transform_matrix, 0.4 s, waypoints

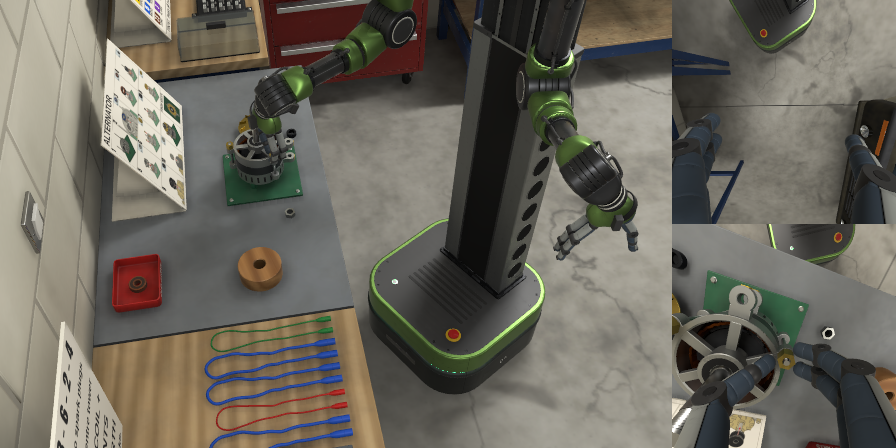R 466 -280 136, 0 5 -100, 12 99 5, 18, tips 0 -18 145, 12 18 146, -12 17 146. L 198 481 256, 0 0 -100, -81 59 0, 126, tips 0 75 145, 12 -74 147, -12 -74 147. Base. Camera 1175 893 1439, -40 -52 -76, -77 63 -3
right matrix: -0.993 0.119 0.001 0.466 0.119 0.992 0.048 -0.280 0.004 0.048 -0.999 0.136; gripper: 0.018; thumb: 0.000 -0.018 0.145; index: 0.012 0.018 0.146; middle: -0.012 0.017 0.146
left matrix: -0.589 -0.808 0.001 0.198 -0.808 0.589 -0.001 0.481 0.000 -0.002 -1.000 0.256; gripper: 0.126; thumb: 0.000 0.075 0.145; index: 0.012 -0.074 0.147; middle: -0.012 -0.074 0.147
base: 0.000 0.000 0.000

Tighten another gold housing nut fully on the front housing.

right matrix: -0.994 0.113 0.004 0.466 0.113 0.992 0.048 -0.280 0.001 0.048 -0.999 0.136; gripper: 0.015; thumb: 0.000 -0.015 0.146; index: 0.012 0.016 0.147; middle: -0.012 0.015 0.147
left matrix: -0.589 -0.808 0.001 0.198 -0.808 0.589 -0.001 0.481 0.001 -0.001 -1.000 0.256
